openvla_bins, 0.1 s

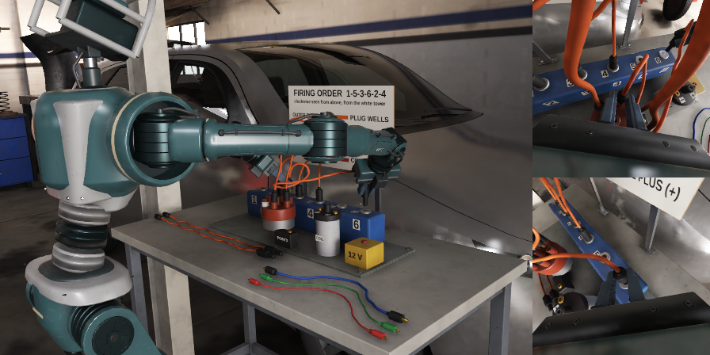R 271 33 1408, -12 55 83, 98 -9 19, 19. L 61 17 1489, 71 64 29, 20 21 -96, 16. Base. Camera 1330, -5 -98 -22

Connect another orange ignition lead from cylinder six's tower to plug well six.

128 131 129 128 128 128 1 128 129 128 128 128 128 0 128 128 128
